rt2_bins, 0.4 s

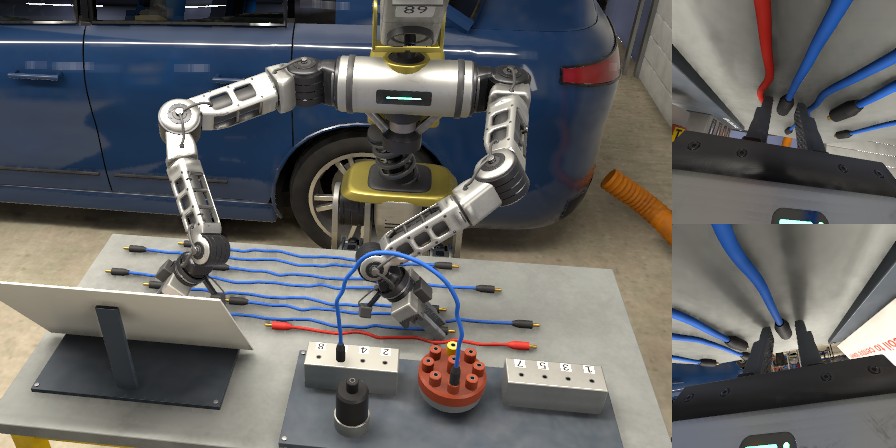R 434 -496 17, -1 -67 -74, 100 -1 0, 28. L 438 100 17, 0 66 -75, -100 1 1, 28. Base. Camera 1454 17 970, -81 -10 -57, -12 99 0

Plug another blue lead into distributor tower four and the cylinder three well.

0 128 128 128 128 128 128 255 128 128 128 128 128 130 255 128 128 128
